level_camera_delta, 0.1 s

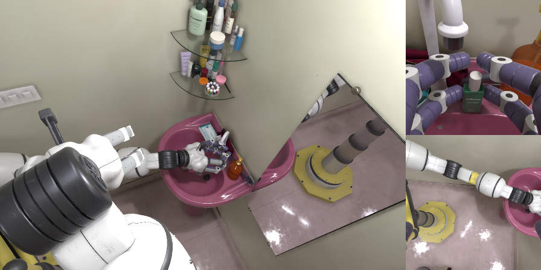R -204 560 270, -24 82 52, 87 -6 50, 202, tips 29 -117 235, 29 116 235, -29 116 235, -29 -116 235. L 260 1211 678, 88 34 33, 38 -8 -92, 8, tips 29 16 234, 29 -17 234, -29 -27 235, -29 28 235. Camera 2171, 10 83 55, 99 -12 0

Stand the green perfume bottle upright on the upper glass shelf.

R500500500 L500496500500500500492t500493497i500511496m500516495r500484495
